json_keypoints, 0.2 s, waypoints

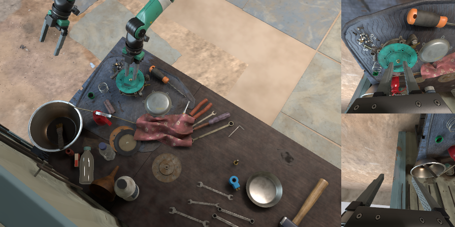R 155 -397 228, 42 -54 -73, 79 62 0, 80. L 259 -99 91, 30 -23 -92, 58 81 -1, 26. Base. Camera 918 5 1351, -34 3 -94, 13 99 -1
{"right": {"points": [104.9, -331.8, 315.2, 115.8, -427.4, 227.8, 194.5, -365.7, 227.4]}, "left": {"points": [222.6, -71.6, 202.2, 272.6, -80.6, 91.0, 245.8, -118.2, 91.7]}, "base": [0.0, 0.0, 0.000]}

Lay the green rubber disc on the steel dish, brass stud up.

{"right": {"points": [104.9, -331.8, 315.2, 115.8, -427.3, 227.7, 194.5, -365.5, 227.3]}, "left": {"points": [229.1, -78.8, 191.5, 277.2, -86.3, 79.5, 249.3, -123.2, 79.5]}}
